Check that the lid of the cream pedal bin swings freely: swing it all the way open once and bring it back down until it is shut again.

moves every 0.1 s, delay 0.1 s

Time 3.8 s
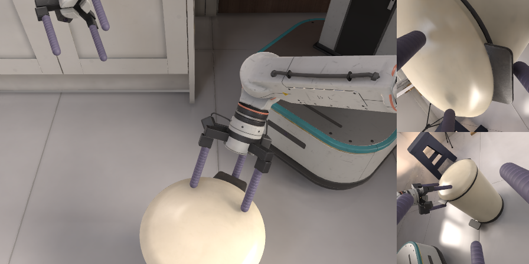C551 R442631413536536414410488457116e490547439 L511679352470578445537563569116e598578338

L500478498501501500500e506491496
L499467497502500499500e509485494
L497459495502500499483
L495453492502500499500
L494451489502500499466
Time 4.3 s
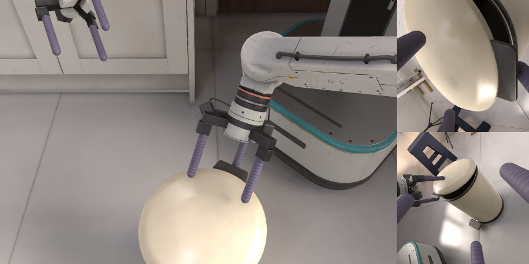C551 R442631413536535414410488457116e490547439 L510664351471580447539560570116e601571335

L492451485502500499500
L490453480502499499466
L487458475503499499500e508485498
L485461471503500499480e506488499
L483465468502500499500e501489501
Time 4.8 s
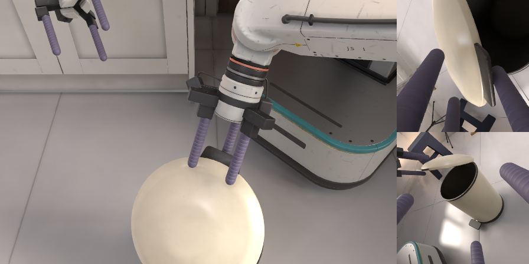C551 R442631413536535414410488457116e490547439 L504640341473583452540555573060e607557333

L482468465502500498493e498491502
L480473463503500498500e493496503
L479478461503500499500
L479483460502500500500
L479487459502500500500
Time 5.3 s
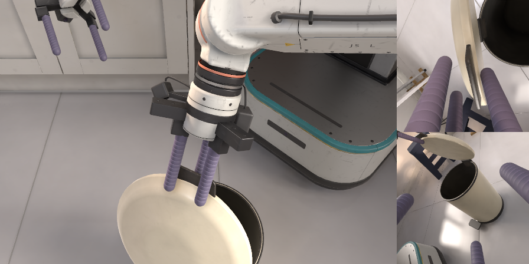C551 R442631413536536414410488457116e490547439 L493625320476587457542549576042e606553334

L479491461502500499500
L481495465501500499500
L485498472501500500500
L490500479
L493499486
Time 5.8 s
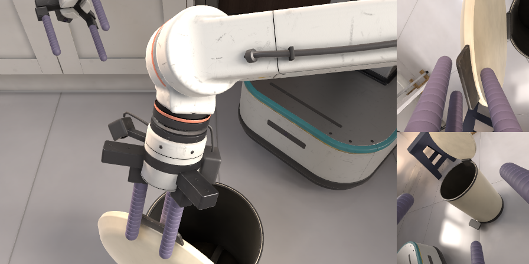C551 R442631413536536414410488457116e490547439 L483622301478589460542545578042e596555339

L495499492500500500500
L498499496
hold
hold
L505499507499500501500
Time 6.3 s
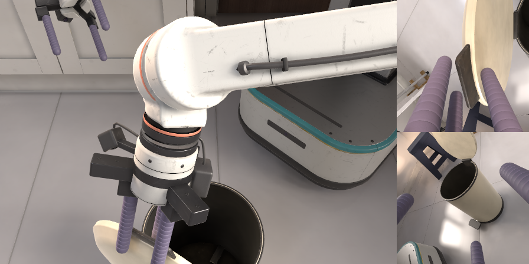C551 R442631413536536414410488457116e490547439 L481622298478589461543545579043e592556340

L510499516498500501500
L515499527498500501500
L519500534498500501500
L521504538498500501500e519498492
L522507539498500501500e516500493
